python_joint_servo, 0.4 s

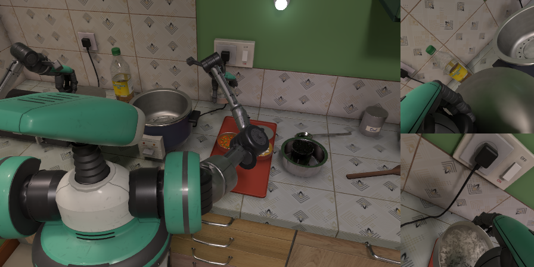R joints 77 40 -45 78 36 -94 48, 649 -333 201, 1 0 -100, 86 -52 1, 96, tips 15 -2 125, 21 115 118, 4 115 119, -12 111 119, -28 110 98. L joints 83 52 -41 102 75 -95 15, 525 228 302, 2 3 -100, -91 41 -1, 15, tips 15 -28 124, 20 -58 124, 4 -59 125, -12 -56 121, -27 -57 110. Torso joints 264. Base. Camera -441 -245 879, 78 0 -63, -2 -100 -2
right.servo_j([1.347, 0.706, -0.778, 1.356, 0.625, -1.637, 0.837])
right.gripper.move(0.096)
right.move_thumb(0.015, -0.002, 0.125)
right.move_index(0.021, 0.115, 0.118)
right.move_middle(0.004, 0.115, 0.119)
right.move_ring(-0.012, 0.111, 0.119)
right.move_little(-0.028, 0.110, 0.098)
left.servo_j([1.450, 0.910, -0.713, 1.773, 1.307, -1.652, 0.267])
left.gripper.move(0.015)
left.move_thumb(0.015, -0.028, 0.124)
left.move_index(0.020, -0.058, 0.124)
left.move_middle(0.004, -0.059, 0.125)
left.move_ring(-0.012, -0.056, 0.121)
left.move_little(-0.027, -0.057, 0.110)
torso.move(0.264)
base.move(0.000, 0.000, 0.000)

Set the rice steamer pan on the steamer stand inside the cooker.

right.servo_j([1.409, 0.641, -0.742, 1.445, 0.748, -1.691, 0.659])
right.gripper.move(0.087)
right.move_thumb(0.017, 0.014, 0.126)
right.move_index(0.021, 0.104, 0.122)
right.move_middle(0.004, 0.111, 0.120)
right.move_ring(-0.013, 0.110, 0.119)
right.move_little(-0.028, 0.110, 0.099)
left.servo_j([1.451, 0.910, -0.712, 1.774, 1.308, -1.653, 0.267])
left.gripper.move(0.000)
left.move_thumb(0.012, -0.041, 0.121)
left.move_index(0.020, -0.057, 0.124)
left.move_middle(0.005, -0.047, 0.119)
left.move_ring(-0.012, -0.050, 0.119)
left.move_little(-0.027, -0.058, 0.110)
